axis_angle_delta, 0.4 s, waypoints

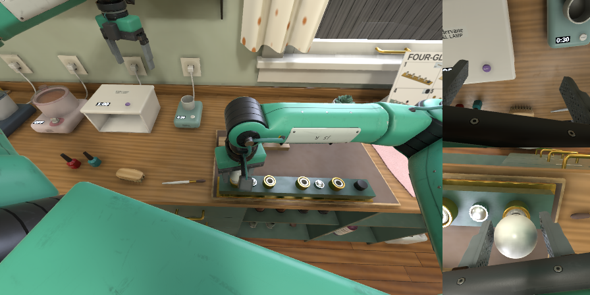R 350 56 954, 1 0 -100, -49 87 -1, 54. L 556 469 1119, 0 0 -100, 0 -100 0, 110. Base. Camera 126 27 1373, 58 20 -79, 32 -95 0

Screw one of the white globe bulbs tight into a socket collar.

right position: 0.0 0.1 0.0; rotation: -0.01 0.03 1.00 4.0; gripper: 3.7
left position: 0.0 0.0 0.0; rotation: 0.99 0.13 -0.10 0.1
base: 0.0 0.0 0.0
